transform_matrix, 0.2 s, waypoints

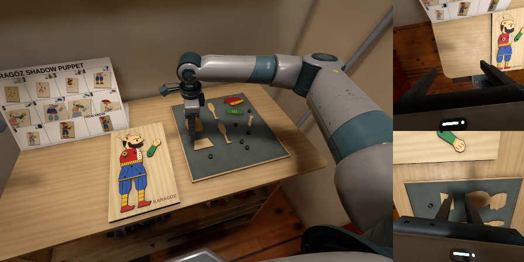R 595 -134 72, 0 0 -100, 98 -19 0, 36. L 529 410 295, 0 0 -100, 0 -100 0, 128. Base. Head -16 49. Camera 131 -20 603, 63 -18 -75, -28 -96 0
right matrix: 0.186 0.983 0.001 0.595 0.983 -0.186 0.003 -0.134 0.003 0.000 -1.000 0.072; gripper: 0.036
left matrix: 1.000 0.000 -0.002 0.529 0.000 -1.000 0.000 0.410 -0.002 0.000 -1.000 0.295; gripper: 0.128
base: 0.000 0.000 0.000
head: -0.279 0.849

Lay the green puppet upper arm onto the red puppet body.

right matrix: 0.228 0.974 0.004 0.622 0.974 -0.228 0.001 -0.203 0.002 0.004 -1.000 0.073
